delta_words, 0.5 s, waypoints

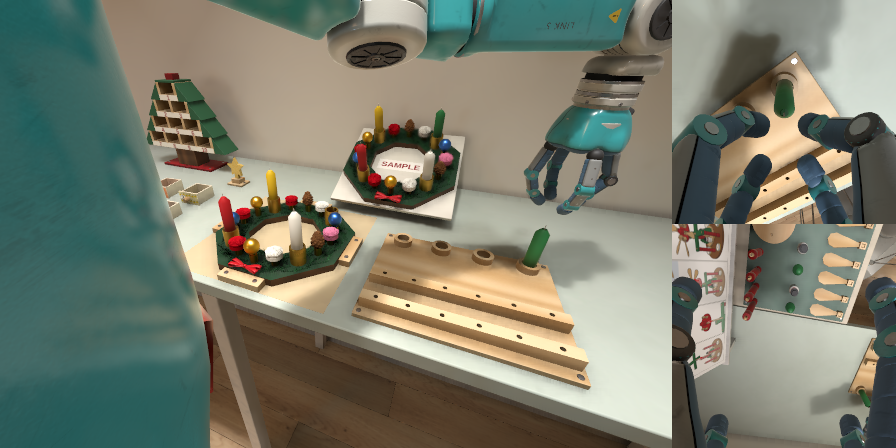R 512 -92 -59, 0 100 0, -55 0 83, 126, tips 0 -73 123, 72 0 123, 0 72 123, -72 0 123. L 323 182 375, 0 100 1, 97 1 -23, 30, tips 0 22 123, 22 0 123, 0 -22 123, -23 0 123. Base. Head 57 31. Camera 315, 0 51 86, 100 0 0

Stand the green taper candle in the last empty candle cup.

R right 0t500500500i500500500m500500500 L down 81 tipaway 0 close 1t500499500i500500500m500500500r500500500 B500500500 E500500
